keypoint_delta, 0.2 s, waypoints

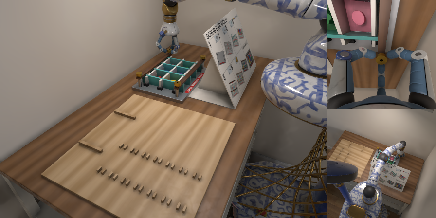R 24 452 1114, -1 100 0, -59 0 81, 28, tips 0 -22 133, 19 11 133, -19 11 133. Base. Camera 522, -1 59 81, 100 2 0

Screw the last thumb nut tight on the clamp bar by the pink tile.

R500500500516500534485500466t500500500i500500500m501500500 B500500500
